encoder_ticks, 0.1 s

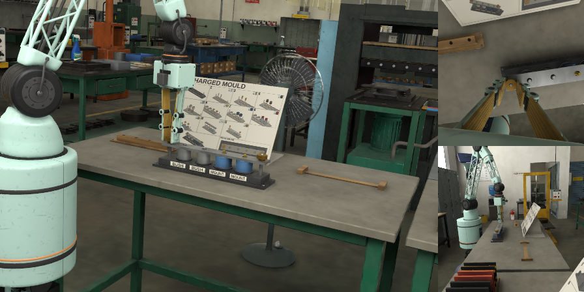R joints 30 18 141 0 21 167, 422 -224 106, 0 0 -100, -28 -96 0, 32. Torso joints 83. Base. Camera -1044 -1097 481, 88 42 -23, 44 -89 8
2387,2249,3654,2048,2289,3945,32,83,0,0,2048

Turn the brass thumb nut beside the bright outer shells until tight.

2388,2249,3653,2048,2290,3945,47,83,0,0,2048
